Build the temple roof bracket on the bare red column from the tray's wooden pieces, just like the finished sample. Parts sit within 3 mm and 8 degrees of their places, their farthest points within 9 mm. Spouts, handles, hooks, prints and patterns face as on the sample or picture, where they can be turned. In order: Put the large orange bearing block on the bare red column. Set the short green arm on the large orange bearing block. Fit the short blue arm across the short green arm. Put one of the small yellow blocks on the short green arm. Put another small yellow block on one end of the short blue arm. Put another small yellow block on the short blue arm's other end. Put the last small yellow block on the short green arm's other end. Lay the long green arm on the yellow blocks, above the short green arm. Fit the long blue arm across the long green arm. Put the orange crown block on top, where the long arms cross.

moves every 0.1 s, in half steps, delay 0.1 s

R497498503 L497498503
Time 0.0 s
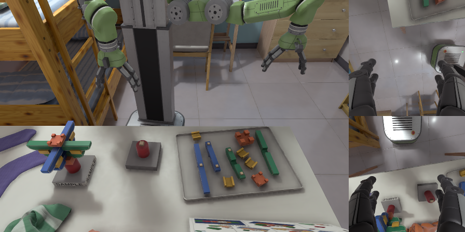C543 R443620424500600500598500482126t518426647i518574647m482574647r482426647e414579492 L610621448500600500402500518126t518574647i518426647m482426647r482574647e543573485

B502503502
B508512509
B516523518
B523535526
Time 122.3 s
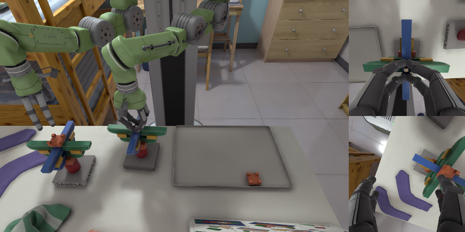C543 R389618386501600500544500410126t518426647i518574647m482574647r482426647e427579449 L465629378500600499401500511000t518504646i518494646m482495645r482505645e511575440

L506520505i500543465
hold
hold
L509494505i500542466m500540468r500460468
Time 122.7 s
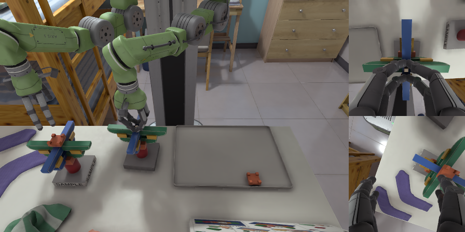C543 R389618386501600500544500410126t518426647i518574647m482574647r482426647e427579448 L465629378500600498401500511000t518503646i518494646m482495645r482504645e511575440

L517470502t500482488i500530480m500527481r500473481
L549458490t500508498i500500496m500498497r500502497
L584464481500498500500t500522501i500476501m500475501r500525501
L606482477t500527501i500473501m500473502r500528502
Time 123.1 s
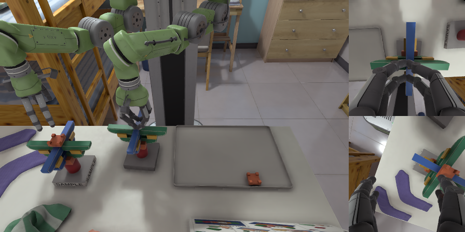C543 R389619385501600500544500410126t518426647i518574647m482574647r482426647e427579448 L469625377500600499401500511000t518505645i518495645m482494645r482505645e513573440

L613496472500498500500
L612512471501496499500r500512501
L609522471501496499500
L606532474500496500500
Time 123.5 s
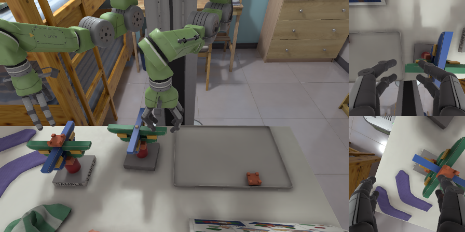C543 R389618386501600500544500410126t518426647i518574647m482574647r482426647e427579449 L491624371500600499400500509046t518531646i518469646m482469647r482531647e524574440

L603538474500496500500
L603544474500496500500
L603548474499496499500
L602550475499496499500
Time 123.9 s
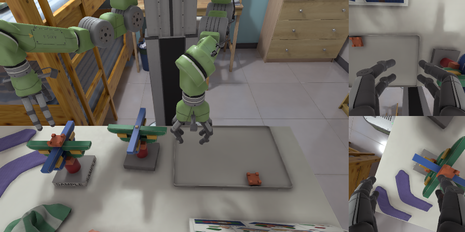C543 R389618385501600500544500410126t518426647i518574647m482574647r482426647e427579449 L513632364500600500400499506048t518532646i518468646m482468647r482532647e533578439

L599550476499496499500
L599550476499496499500
L599552476
L600550474499496499500
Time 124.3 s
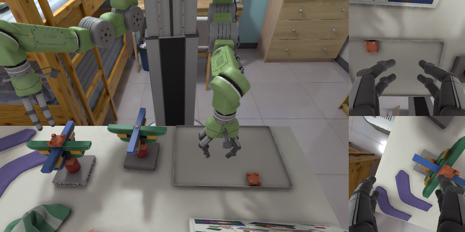C543 R389618385501600500544500410126t518426647i518574647m482574647r482426647e427579449 L534643359500600500400500503048t518532646i518468646m482468647r482532647e541582436

L598550474
L592546477497496500500
L584542481
L566532483
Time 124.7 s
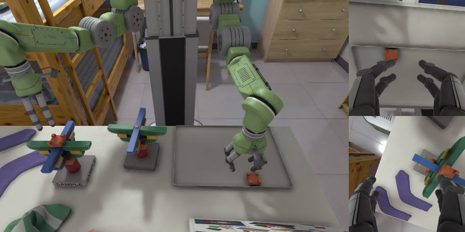C543 R389618385501600500544500410126t518426647i518574647m482574647r482426647e427579449 L554654353500600500400500501048t518532646i518468646m482468647r482532647e550583430

L547522489499500499500
L525510496
hold
hold
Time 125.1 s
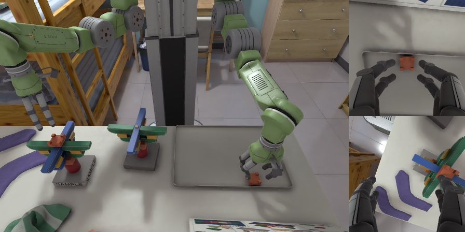C543 R389618385500600500544500410126t518426647i518574647m482574647r482426647e427579449 L565659350500600500400500500048t518532646i518468646m482468647r482532647e555582426

L497500503500500500500
hold
hold
hold
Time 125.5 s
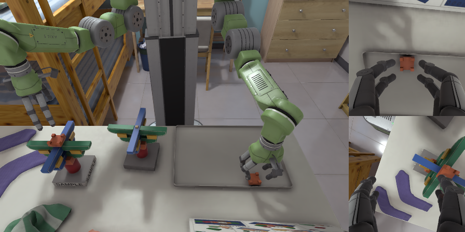C543 R389618385501600500544500410126t518426647i518574647m482574647r482426647e427579449 L565659350500600500400500500048t518532646i518468646m482468647r482532647e555582425

hold
hold
hold
L499498501
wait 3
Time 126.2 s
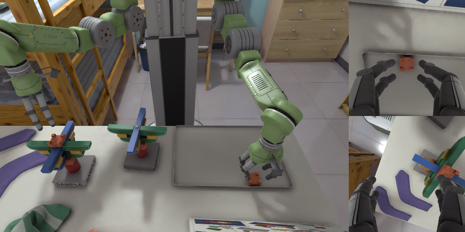C543 R389618385501600500544500410126t518426647i518574647m482574647r482426647e427579449 L564659349500600500400500500048t518532646i518468646m482468647r482532647e554582425

L502520504
L502538507
L502542507
L503530503500500500500
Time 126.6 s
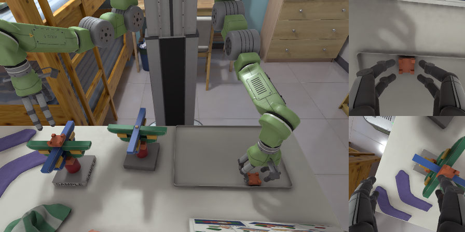C543 R389618385501600500544500410126t518426647i518574647m482574647r482426647e427579449 L565664350500600500400500500048t518532646i518468646m482468647r482532647e555583425

L501518501
hold
hold
hold
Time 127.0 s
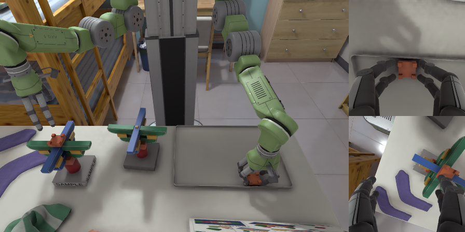C543 R389618385501600500544500410126t518426647i518574647m482574647r482426647e427579449 L565668350500600500400500500048t518532646i518468646m482468647r482532647e555584424

L499498504t500496500i500505500m500505500r500495500
L499500504499500499500
Lt500495500m500505500r500495500
Lt500496500i500504500m500505500r500495500
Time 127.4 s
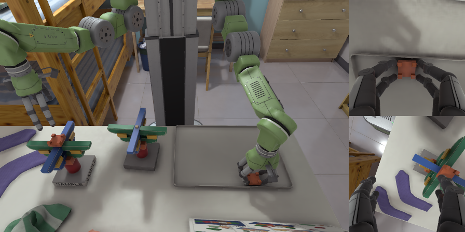C543 R389618385501600500544500410126t518426647i518574647m482574647r482426647e427579449 L564668350501600500400501500041t518529646i518472646m482471647r482528647e555584424

Lt500496500i500504500m500505500r500495500
Lt500499500i500501500m500502500r500498500
Lt500493498i500510497m500511496r500489496
Lt500486495i500520493m500521492r500479492
L500494503t500482493i500526490m500527489r500473489
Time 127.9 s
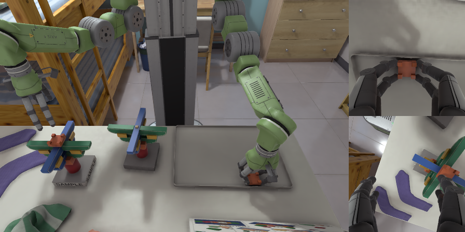C543 R389618385501600500544500410126t518426647i518574647m482574647r482426647e427579449 L564668350501600500400501500035t518526646i518474646m482475646r482525646e554585425

L500472503t500483494i500525491m500526490r500474490
L497446503
L479428508
L457422515m500525491
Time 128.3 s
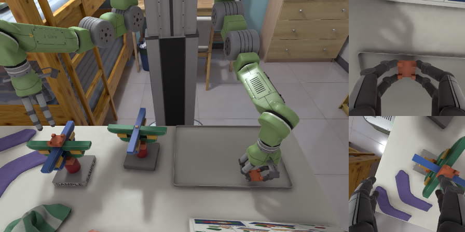C543 R389618385500600500544500410126t518426647i518574647m482574647r482426647e427579449 L564661350501600499400501500033t518525646i518475646m482475646r482525646e554584426

L432428523
L414438525501502501500
L405450528503504500500
L403454529
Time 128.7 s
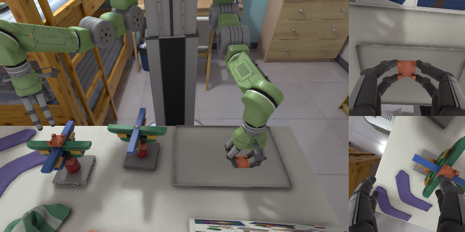C543 R389618385501600500544500410126t518426647i518574647m482574647r482426647e427579449 L549647355500600499400500501033t518525646i518475646m482475646r482524646e548583432

L403456529501504501500
L403454529501504501500
L404454530
L404454530500502500500
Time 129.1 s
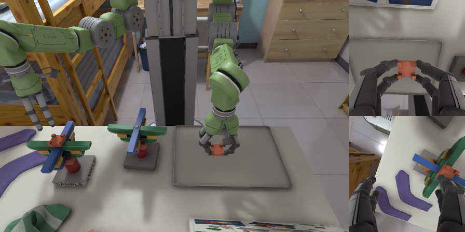C543 R389618385501600500544500410126t518426647i518574647m482574647r482426647e427579448 L528637360501600499400501504033t518525646i518475646m482475646r482524646e540581437

L404456530500504500500
L405456528
L405456528501504501500
L405458528501504501500
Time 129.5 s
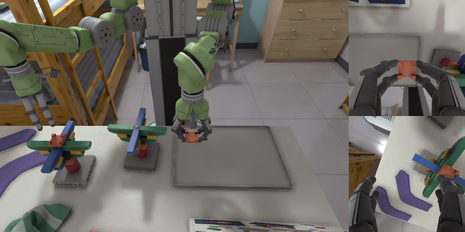C543 R389619385501600500544500410126t518426647i518574647m482574647r482426647e427579448 L508628366501600499400501506033t518525646i518475646m482475646r482524646e532578440

L403460529500504500500
L401466530500504500500
L400474532
L400484529
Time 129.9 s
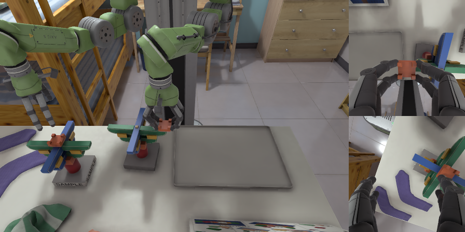C543 R389619385501600500544500410126t518426647i518574647m482574647r482426647e427579449 L487621372502600499400502509033t518525646i518475646m482475646r482524646e522573440

L405494528
L418502526500502503500
L442512521
L467518511
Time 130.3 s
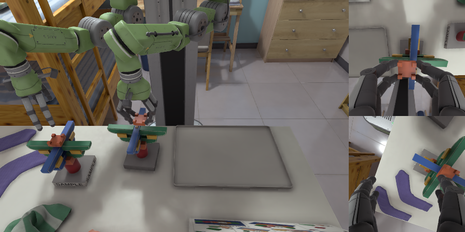C543 R389619385501600500544500410126t518426647i518574647m482574647r482426647e427579449 L468620377501600500400501510033t518525646i518475646m482475646r482524646e513571440

L486514507
hold
hold
hold
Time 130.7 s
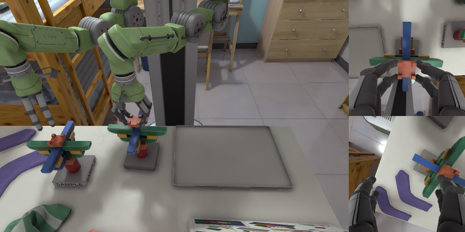C543 R389618385501600500544500410126t518426647i518574647m482574647r482426647e427579449 L465623378501600500400501510033t518525646i518475646m482475646r482524646e510573440

hold
hold
L504498501
hold
hold
